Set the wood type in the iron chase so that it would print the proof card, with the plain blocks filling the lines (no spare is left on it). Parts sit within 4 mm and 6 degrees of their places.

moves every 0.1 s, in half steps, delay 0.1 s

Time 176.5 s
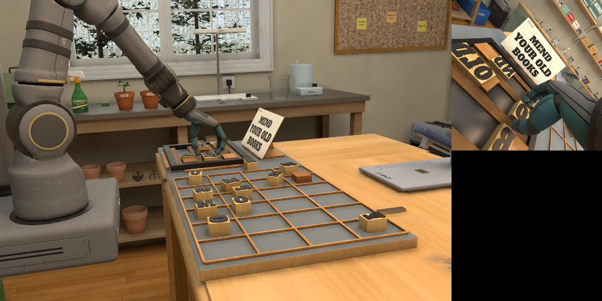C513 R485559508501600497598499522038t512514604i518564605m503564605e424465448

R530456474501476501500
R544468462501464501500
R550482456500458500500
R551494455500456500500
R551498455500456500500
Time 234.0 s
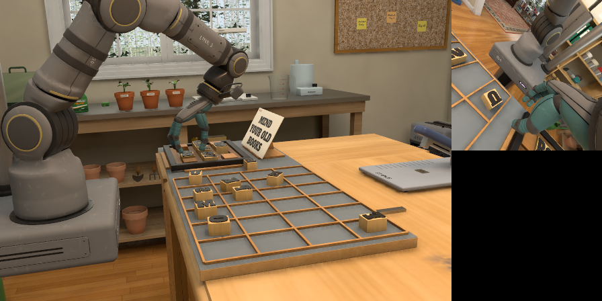C513 R478552475500600500403500474038t512515604i518565605m504565605e450475436

R528500351
R528506353500494500500
R526512359
R523522379e494504456
R518528405499496501500e507514449
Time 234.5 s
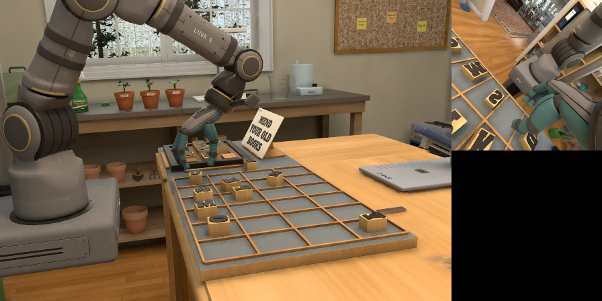C513 R483553448500600500404500471038t512515604i518565605m504565605e445472429

R512528440e513516454
R506524467
R504514487
hold
R501502499
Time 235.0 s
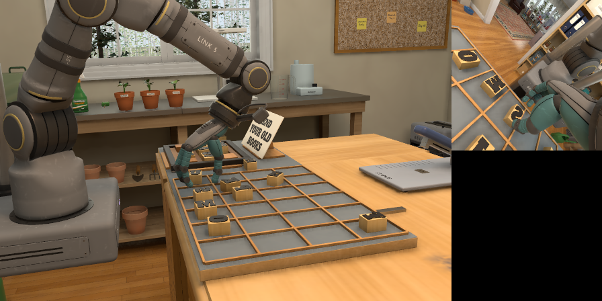C513 R485558438499600500405499470038t512515604i518565605m504565605e446474422

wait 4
R501508501t500497500i500502500m500502500
R500520503
R500528503501500499500
R501530501
R500520500
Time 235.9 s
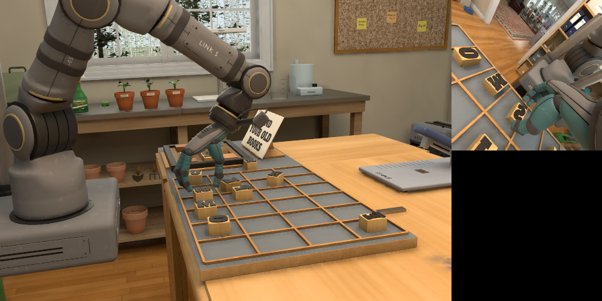C513 R485561438500600500405500470042t512512604i518566605m504566605e448476421

hold
R500502500
hold
hold
Rt500506500i500495500m500495500
hold
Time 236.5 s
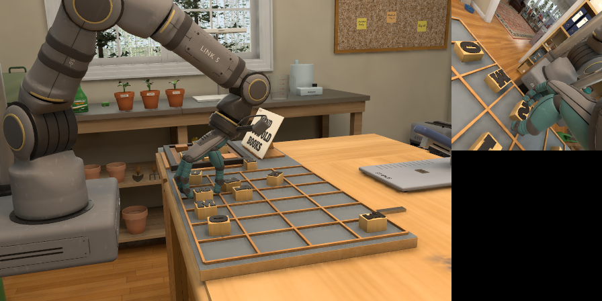C513 R485563438500600500405500470042t512512604i518566605m504566605e449476421

Rm500495500
Rt500504500i500495500m500495500
Ri500498500m500499500
Rt501508498i499496499m500498499
Rt501514497i499493498m500497498
hold
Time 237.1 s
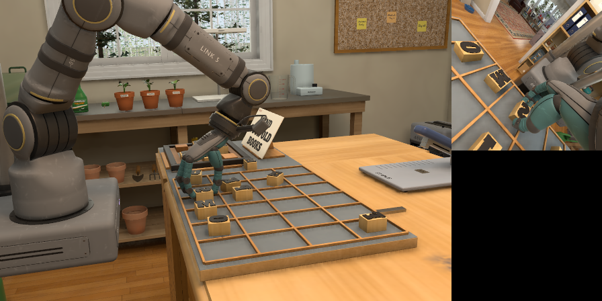C513 R485563438500600500405500470031t513518604i518561605m504561605e449476421

Ri500491499m500495499
hold
hold
Rt501513497i500492498
R501492499
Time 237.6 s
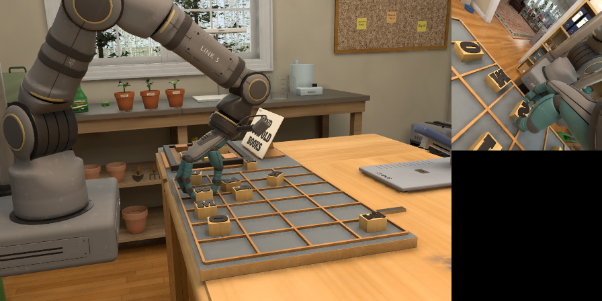C513 R485563438500600500405500470030t512519604i518560606m504561605e449476421

R501478499
R501458499
R500440500e473484505
R500434503e472484504
R499438510e476486505
